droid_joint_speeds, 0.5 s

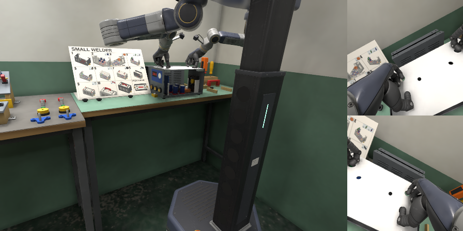R joints 51 78 -94 123 44 -72 81, 441 -103 985, 2 22 -98, 100 -1 2, 22, tips 16 21 107, 17 73 108, 6 44 69, -10 40 60, -21 39 54. L joints 48 76 -92 123 43 -75 81, 442 90 986, 1 -22 -97, -100 -1 -1, 22, tips 17 -20 107, 17 -73 108, 6 -43 72, -10 -41 62, -22 -39 55. Torso joints 601. Base. Camera -550 689 1104, 78 -53 -34, -55 -83 5

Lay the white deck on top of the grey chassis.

[0.00, 0.00, 0.00, 0.00, 0.00, 0.00, 0.00, 0.77, 0.000, 0.000, 0.000, 0.000, 0.000, 0.000, 0.000, 0.000, 0.000, 0.000, 0.003, 0.003, -0.001, 0.002, 0.003, -0.01, 0.02, 0.05, 0.01, 0.05, -0.03, -0.01, 0.77, -0.002, -0.002, 0.000, 0.000, 0.000, 0.000, 0.000, -0.001, 0.002, 0.000, 0.000, 0.004, -0.002, 0.000, 0.008, 0.000, 0.000, 0.000, 0.000]
